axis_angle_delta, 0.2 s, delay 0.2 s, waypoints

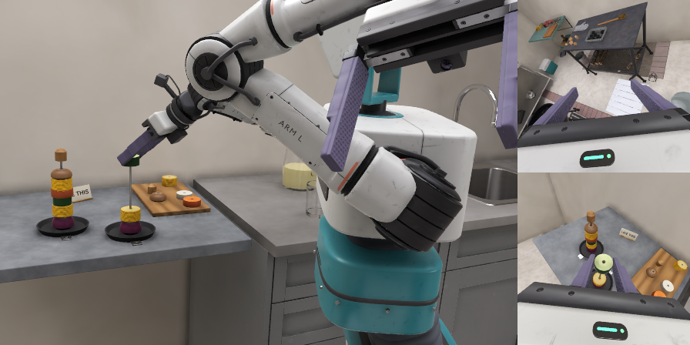R 572 -336 199, 71 -26 -66, -34 -94 0, 42. L 132 486 424, 24 71 -66, 78 -55 -31, 128. Base. Camera 243 891 494, 1 -97 -25, -100 -3 6

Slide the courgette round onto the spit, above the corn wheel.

right position: 0.0 0.0 -2.0; rotation: -0.02 -0.15 -0.99 0.5; gripper: 4.2
left position: -0.1 -0.1 0.0
base: 0.0 0.0 0.0
